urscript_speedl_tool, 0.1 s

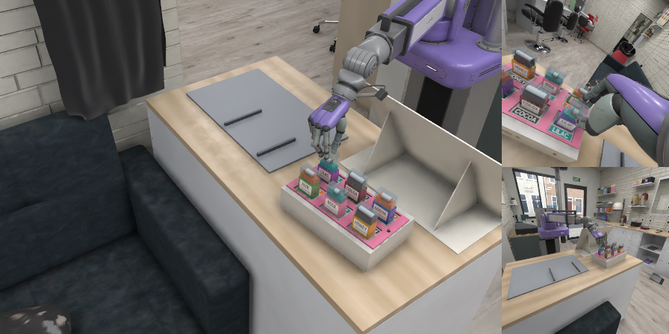R 201 830 1020, 1 98 -21, -76 -13 -64, 20, tips 15 28 122, 24 63 123, 7 64 123, -8 29 66, -17 31 59. Base. Camera 1869, 1 65 76, 100 -1 0

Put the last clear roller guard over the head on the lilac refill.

speedl(in_tool([0.001, 0.013, 0.008, 0.41, -0.04, 0.02]), a=5)
rq_move(240)
set_thumb([0.000, 0.000, 0.000])
set_index([0.000, 0.000, 0.000])
set_middle([0.000, 0.000, 0.000])
set_ring([0.000, 0.000, 0.000])
set_little([0.000, 0.000, 0.000])
set_base([0.000, 0.000, 0.00])
